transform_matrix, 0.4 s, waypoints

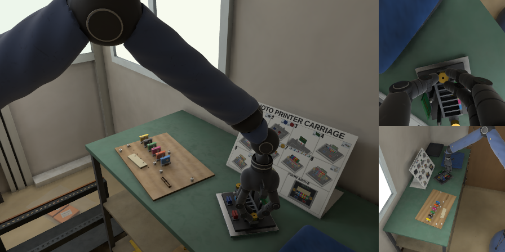R -190 -1045 70, 0 0 -100, 57 82 0, 11, tips 0 -18 176, 15 17 178, -15 15 177. Base. Camera -691 -567 736, 79 -39 -47, -45 -89 -1
matrix: -0.820 0.572 -0.004 -0.190 0.572 0.820 -0.003 -1.045 0.002 -0.005 -1.000 0.070; gripper: 0.011; thumb: 0.000 -0.018 0.176; index: 0.015 0.017 0.178; middle: -0.015 0.015 0.177
base: 0.000 0.000 0.000

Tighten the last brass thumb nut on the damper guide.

matrix: -0.492 0.871 -0.004 -0.192 0.871 0.492 0.000 -1.044 0.002 -0.004 -1.000 0.070; gripper: 0.000; thumb: 0.000 -0.004 0.170; index: 0.015 0.005 0.173; middle: -0.015 0.007 0.174
